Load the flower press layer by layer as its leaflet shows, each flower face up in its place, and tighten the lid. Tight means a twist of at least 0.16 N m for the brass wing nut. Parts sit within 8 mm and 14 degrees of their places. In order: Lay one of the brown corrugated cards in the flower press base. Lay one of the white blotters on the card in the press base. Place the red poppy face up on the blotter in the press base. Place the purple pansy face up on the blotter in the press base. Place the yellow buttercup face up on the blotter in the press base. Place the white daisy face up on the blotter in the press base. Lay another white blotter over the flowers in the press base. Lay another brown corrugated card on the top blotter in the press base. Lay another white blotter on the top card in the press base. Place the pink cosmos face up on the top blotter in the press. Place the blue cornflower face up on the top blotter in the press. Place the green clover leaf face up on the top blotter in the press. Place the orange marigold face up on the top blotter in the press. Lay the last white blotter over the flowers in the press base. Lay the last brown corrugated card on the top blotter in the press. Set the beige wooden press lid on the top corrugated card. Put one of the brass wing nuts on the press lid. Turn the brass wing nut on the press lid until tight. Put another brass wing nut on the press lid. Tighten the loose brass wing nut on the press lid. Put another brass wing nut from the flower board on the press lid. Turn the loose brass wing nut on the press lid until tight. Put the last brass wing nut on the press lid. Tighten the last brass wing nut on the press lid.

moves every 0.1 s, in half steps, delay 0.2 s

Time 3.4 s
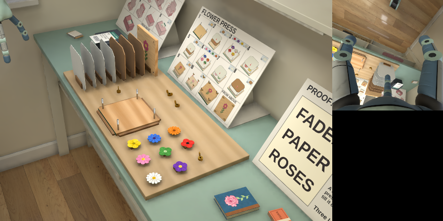C536 R385634514501600500457501590142t500418647i571541647m429541647e335531454

hold
B504502499
B513506497
B525512495
B536517493
B546522491
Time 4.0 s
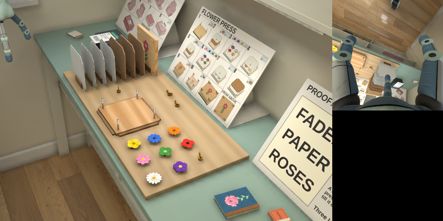C536 R389633517501600500458500591142t500418647i571541647m429541647e339531459

B552525489
B555526488
B555526488
B553524489
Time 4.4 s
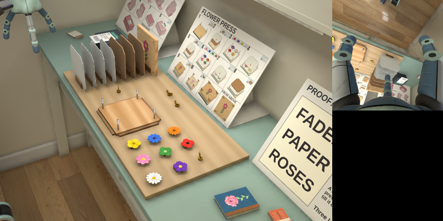C536 R407634534501600500461501592142t500418647i571541647m429541647e355531477

B546521491
B538518492
B527513494
B515507497
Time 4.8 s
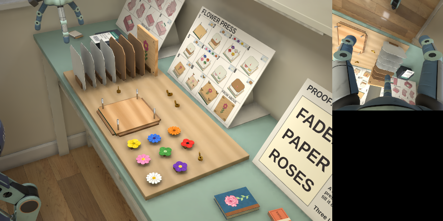C536 R424634550500600500464501593142t500418647i571541647m429541647e371531494

hold
hold
hold
hold
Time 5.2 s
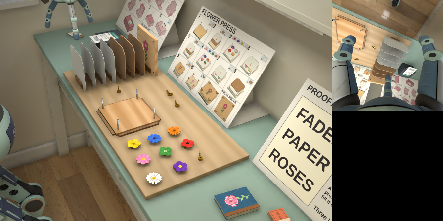C536 R427634552501600500464501593142t500418647i571541647m429541647e373531497

hold
hold
hold
R503500504502506501500t500504500i496498500m504498500
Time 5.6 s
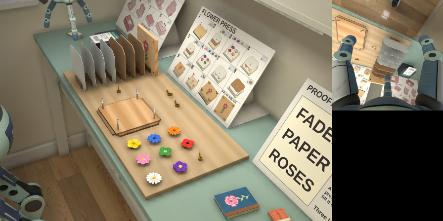C536 R427634552501600500464501593142t500418647i571541647m429541647e373531497

R511498508502512501500t500512500i490494500m510494500
R519498515504522502500i490494500m510494500
R524498519505530503500t500510499i491495499m509495499
R524498522505534503500t500507500i491495500m509495500
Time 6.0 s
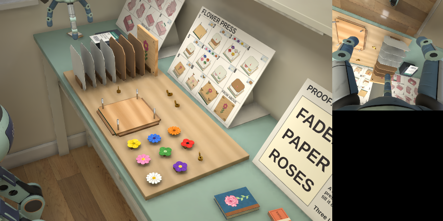C536 R429633554500600501473499596127t500428647i562536647m438536647e375532498

R524498522506534501500t500506500i490495500m510495500
R525500520505534503500t500505500i490494500m510494500
R525500520505534503500t500506500i490494500m510494500
R527502521505536503500t500507500i490494500m510494500
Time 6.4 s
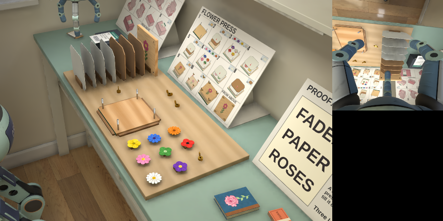C536 R435633559499600506499494600106t500436647i551530647m449530647e379533502

R525502520504536505500t500508500i490494500m510494500
R524502519506534506500t500508500i490494500m510494500
R522502518506534506500t500509500i490494500m510494500
R522504518503534506500t500509500i489494500m511494500
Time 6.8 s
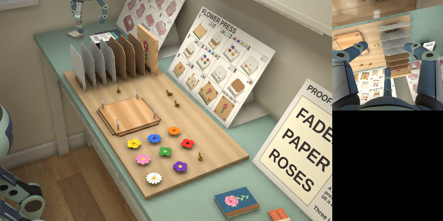C536 R440633563497599510526491596082t500445647i540523647m460523647e383534505

R522506518503534506500t500509500i489494500m511494500
R522506518505534507500t500512500i489494500m511494500
R522506518505534507500t500512500i489494500m511494500
R520508518503534506500t500512500i489493500m511494500
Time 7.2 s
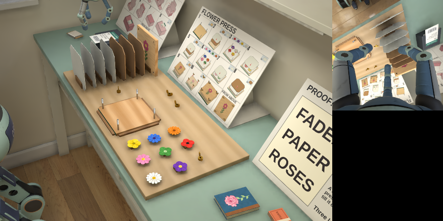C536 R445634567495599514550490586056t500457647i528516647m472516647e388536508

R520508518503534506500t500512500i489493500m511493500
R518508517504534509500t500512500i495497500m505497500
R518510514504534509500t500513500i495497500m505497500
R518510514502534510500t500513500
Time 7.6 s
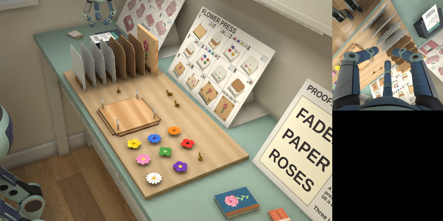C536 R449636571494598518571492570027t500472647i516509647m484509647e392538511

R518512514502534510500t500503498i493496497m507496497
R518512514502534510500t500509495i485492492m515491492
R516514513502534510500t500504499i496498498m504497498
R516514513503534511500t500509498i493496496m507496496
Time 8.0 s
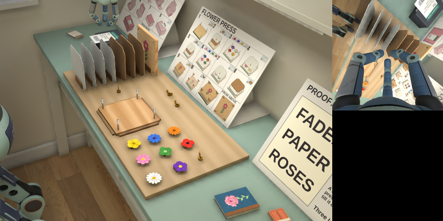C536 R453639574491597521587497549010t500482645i509505645m491505645e396541514

R516514513503534511500t500511496i489494493m511494493
R514514512501534512500t500498502i506504503m494504503
R514516512501534512500
R513518509501532512500
